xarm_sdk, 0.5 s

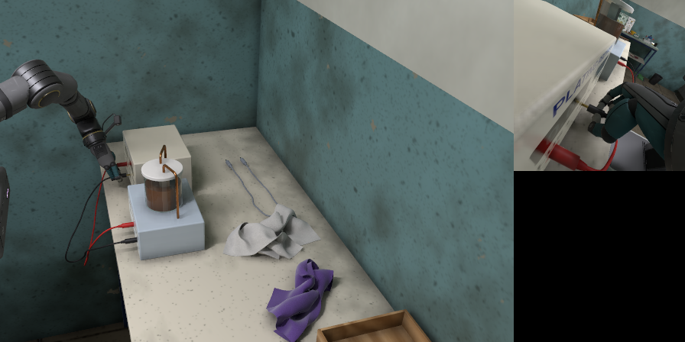R 450 251 24, 38 -1 -93, -3 -100 0, 1, tips 15 29 90, 16 48 92, 5 38 53. Base. Camera 374 -1133 836, 28 82 -50, 95 -31 4
arm.set_servo_cartesian([449.8, 251.4, 24.2, -179.8, -22.1, -2.0])
arm.set_gripper_position(11)
arm.move_thumb(14.7, 29.5, 89.7)
arm.move_index(16.2, 48.1, 91.8)
arm.move_middle(5.5, 38.2, 52.6)
base.move(0.0, 0.0, 0.0)

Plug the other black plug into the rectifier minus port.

arm.set_servo_cartesian([454.2, 251.5, 24.4, -179.6, -23.9, -2.1])
arm.set_gripper_position(31)
arm.move_thumb(14.8, 27.6, 89.8)
arm.move_index(16.2, 49.9, 92.1)
arm.move_middle(5.5, 37.4, 53.0)
base.move(0.1, 0.2, 0.0)
